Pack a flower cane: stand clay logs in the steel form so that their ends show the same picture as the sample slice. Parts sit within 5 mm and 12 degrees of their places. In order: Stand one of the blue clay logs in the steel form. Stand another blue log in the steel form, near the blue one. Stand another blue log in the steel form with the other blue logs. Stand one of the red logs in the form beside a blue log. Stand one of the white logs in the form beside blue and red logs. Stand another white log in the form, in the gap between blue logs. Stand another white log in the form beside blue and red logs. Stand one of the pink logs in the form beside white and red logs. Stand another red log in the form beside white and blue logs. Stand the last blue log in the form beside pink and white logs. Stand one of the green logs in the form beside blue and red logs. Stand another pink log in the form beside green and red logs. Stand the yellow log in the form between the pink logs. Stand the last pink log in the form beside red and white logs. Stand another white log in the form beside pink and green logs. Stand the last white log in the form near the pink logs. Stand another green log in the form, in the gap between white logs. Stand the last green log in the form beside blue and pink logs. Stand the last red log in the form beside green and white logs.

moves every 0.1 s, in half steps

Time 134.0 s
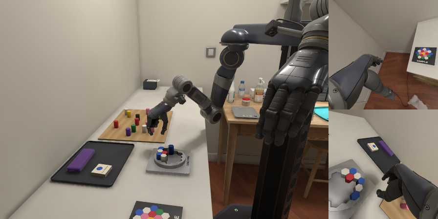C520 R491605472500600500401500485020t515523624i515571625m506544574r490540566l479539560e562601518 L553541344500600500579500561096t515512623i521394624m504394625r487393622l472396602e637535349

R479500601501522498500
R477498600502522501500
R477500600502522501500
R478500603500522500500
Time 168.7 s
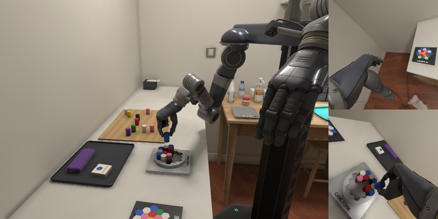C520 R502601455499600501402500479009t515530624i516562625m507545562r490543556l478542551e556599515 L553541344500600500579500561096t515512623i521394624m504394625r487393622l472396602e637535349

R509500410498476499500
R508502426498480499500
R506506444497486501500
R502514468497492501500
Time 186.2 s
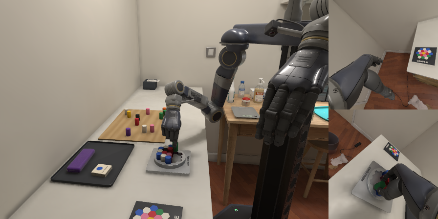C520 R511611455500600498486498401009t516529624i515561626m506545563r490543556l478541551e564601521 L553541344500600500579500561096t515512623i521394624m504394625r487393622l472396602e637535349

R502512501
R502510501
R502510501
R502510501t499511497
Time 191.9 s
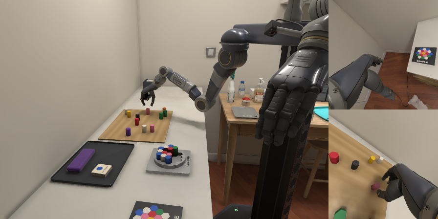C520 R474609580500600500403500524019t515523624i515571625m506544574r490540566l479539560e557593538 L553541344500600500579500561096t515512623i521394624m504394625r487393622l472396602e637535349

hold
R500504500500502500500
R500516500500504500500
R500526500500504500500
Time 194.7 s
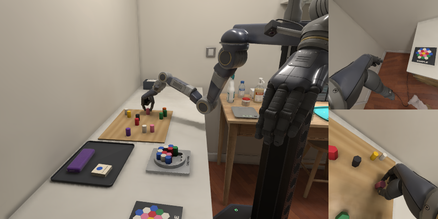C520 R474618580500600500404500527010t515529624i515564625m507544574r490540566l479539560e559595535 L553541344500600500579500561096t515512623i521394624m504394625r487393622l472396602e637535349

R502496501t501512497i502490497
R502478501t501511497m500500497r500500497l501500497
R503456499i501489497m500500497r500500497l501501498
R504438498m500500497l501501498
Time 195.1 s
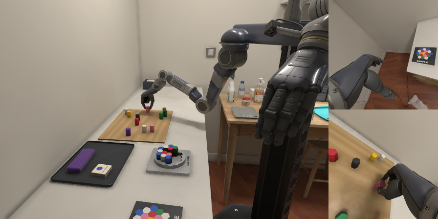C520 R474613580500600500404500527008t515531624i516563625m507544570r490540562l479540556e558594536 L553541344500600500579500561096t515512623i521394624m504394625r487393622l472396602e637535349

R507430490500496500500m500500497r500500497l500500498
R513442458500492500500m500500497r500500497l500500498
R522464423500490500500
R528484403500488500500m500500497r500501497l500501498e524522468
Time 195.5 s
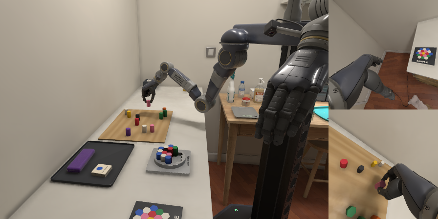C520 R476601571500600500402499522008t515531624i516563625m507544567r490540559l479540553e557594535 L553540344500600500579500561096t515512623i521394624m504394625r487393622l472396602e637535349

R531494398498486499500e530524462
R531500398498486499500m500500497l500501498e529522459
R531500398498486499500
R531500398498484499500m500501498r499501499l500501499
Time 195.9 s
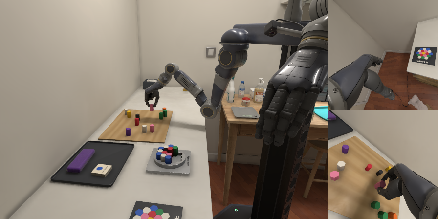C520 R483601548500600500401500512008t515531624i516563625m507544563r490541557l478541551e564599527 L553541344500600500579500561096t515512623i521394624m504394625r487393622l472396602e637535349

R529500397500484500500
R529500397500484500500
R531500398498484499500
R531500398498484499500
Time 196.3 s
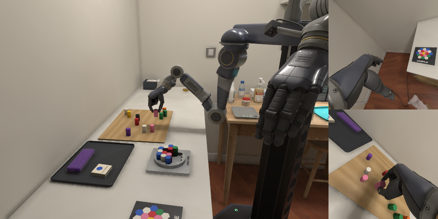C520 R489601525500600500400500500009t515531624i516563625m507545562r490542556l478542551e570602517 L553541344500600500579500561096t515512623i521394624m504394625r487393622l472396602e637535349

R530500400498482499500
R530500400498482499500
R528500399500484500500
R528498399500484500500
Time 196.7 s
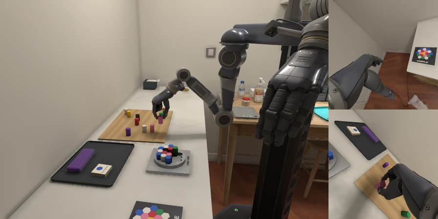C520 R496601502500600501401500487009t515531624i516563625m507545562r490542556l478542551e576603511 L553541344500600500579500561096t515512623i521394624m504394625r487393622l472396602e637535349

R530498400498484499500
R530500400498484499500
R530500400500484500500
R530500400499486502500
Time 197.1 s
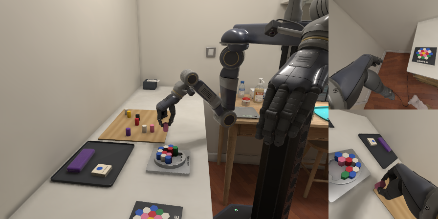C520 R502601480500600501403500475009t515531624i516563625m507545562r490542556l478542551e577603510 L553541344500600500579500561096t515512623i521394624m504394625r487393622l472396602e637535349

R530500400497486501500e467498514
R528500403498488499500e447496515
R524500413500490500500
R522502426500490500500
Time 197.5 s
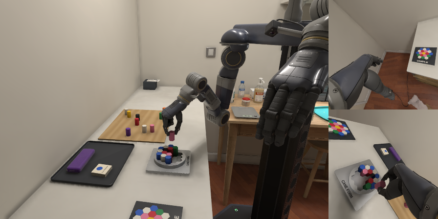C520 R508601458499600501406500466009t515531624i516563625m507545562r490542556l478542551e568603512 L553541344500600500579500561096t515512623i521394624m504394625r487393622l472396602e637535349

R519506443498492499500
R512514467
R506518487
R502512497
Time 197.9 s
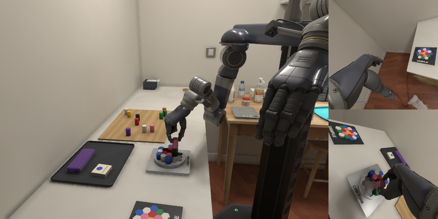C520 R511604449500600500407500463009t515531624i516563625m507545562r490542556l478542551e565602512 L553541344500600500579500561096t515512623i521394624m504394625r487393622l472396602e637535349

hold
R501500503
hold
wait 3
R499500504
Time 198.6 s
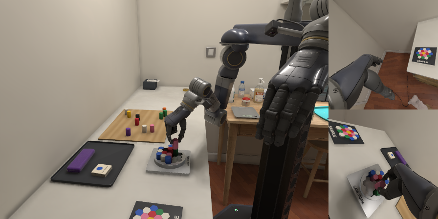C520 R511604449500600500407500463009t515531624i516563625m507545562r490542556l478542551e566602512 L553541344500600500579500561096t515512623i521394624m504394625r487393622l472396602e637535349

hold
hold
hold
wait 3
R502502501499502502500
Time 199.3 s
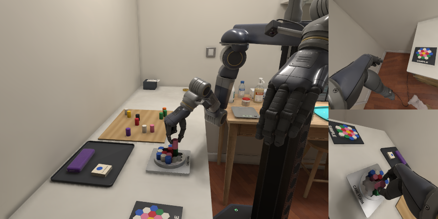C520 R510605450500600500407500463009t515531624i516563625m507545562r490542556l478542551e566602512 L553541344500600500579500561096t515512623i521394624m504394625r487393622l472396602e637535349

R502506501499504504500
R502508501499506504500
R502510501
R502512501
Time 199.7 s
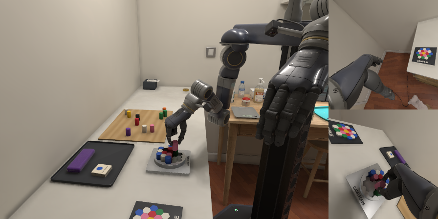C520 R511607449498600500406498466009t515531624i516563625m507545562r490542556l478542551e570603511 L553541344500600500579500561096t515512623i521394624m504394625r487393622l472396602e637535349

R501512503
R501510503
R501510503
R501510503
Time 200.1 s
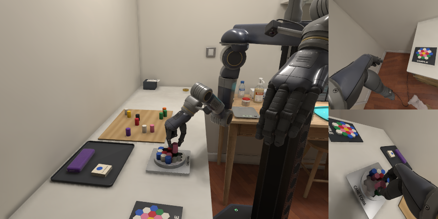C520 R511609449498600500406498466009t515531624i516563625m507545562r490542556l478542551e573603511 L553541344500600500579500561096t515512623i521394624m504394625r487393622l472396602e637535349

R501510503
R501510503
R502510501
R502510501
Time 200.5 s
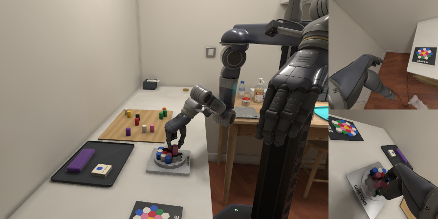C520 R511612449498600500406498466009t515531624i516563625m507545562r490542556l478542551e576604511 L553541344500600500579500561096t515512623i521394624m504394625r487393622l472396602e637535349

R501510503
R501510503
R501512503
R501510503
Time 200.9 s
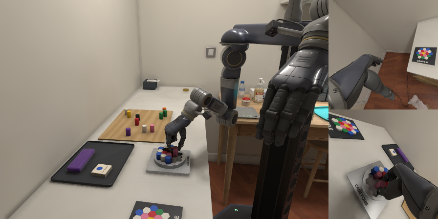C520 R510614449498600500406498466009t515531624i516563625m507545562r490542556l478542551e580604510 L553541344500600500579500561096t515512623i521394624m504394625r487393622l472396602e637535349

R501510503
R502510504
R501508503
R501506503
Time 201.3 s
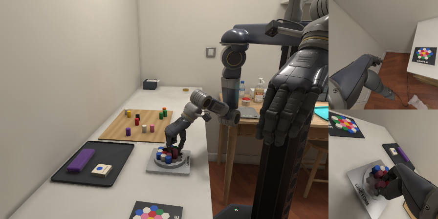C520 R510616450498600500406498466009t515531624i516563625m507545562r490542556l478542551e582604510 L553541344500600500579500561096t515512623i521394624m504394625r487393622l472396602e637535349

hold
R502500501
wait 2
Rt501509498i501490497r500501500
Rt501504499i501496499
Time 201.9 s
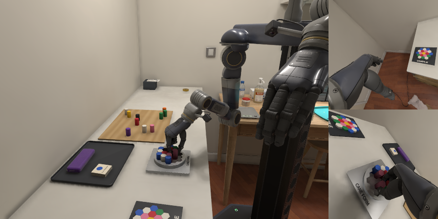C520 R511617450498600500406498466009t515531624i515563625m507545562r490542556l478542551e583603510 L553541344500600500579500561096t515512623i521394624m504394625r487393622l472396602e637535349

Rt500499500i500501500r500499500
Rt500498500i500502500r500499500
Rt500497500i500503500
Rt500497500i500503500
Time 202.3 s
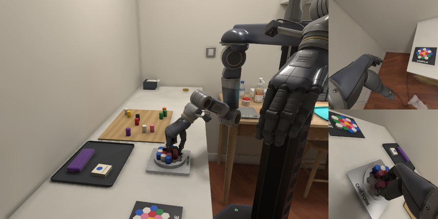C520 R511617450498600500406498466012t515528624i515565625m507545562r490541556l478542551e583603510 L553541344500600500579500561096t515512623i521394624m504394625r487393622l472396602e637535349

Rm500500501
Rt500498500i500502500m500499505r500498503l500499501
Rm500499506r500499506l501498505
R501486503m500500506r500499505l500498504
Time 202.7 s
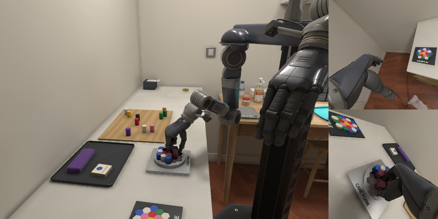C520 R511616450498600500406498466016t515526624i515568625m507544567r490540560l478540554e583603510 L553541344500600500579500561096t515512623i521394624m504394625r487393622l472396602e637535349

R501468503t500499500m499500506r500500503l501499506
R498452511m499500505r500500502l500499504
R490444522500502500500m500499504r500500502l501499504
R476456547500504500500m500500502r500500502l500500502
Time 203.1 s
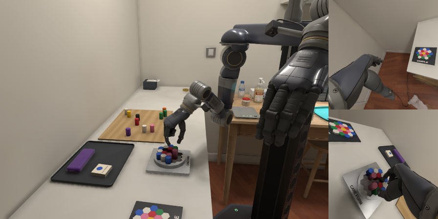C520 R509606453497600499406497467016t515525624i516569625m506543573r490540563l479539559e573603511 L553541344500600500579500561096t515512623i521394624m504394625r487393622l472396602e637535349

R463480574501506498500r500500502
R455496590499508497500m500500501r500500502
R451500592500508500500
R451500592500508500500
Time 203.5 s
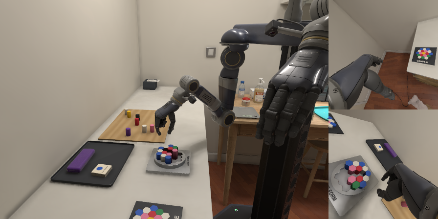C520 R499605472498600500404498472016t515525624i516569625m506543574r490540565l478539560e575603511 L554541344500600500579500561096t515512623i521394624m504394625r487393622l472396602e637535349

R451500592500508500500e488498514
R451498592500508500500
R453498593500508500500
R452500591500508500500
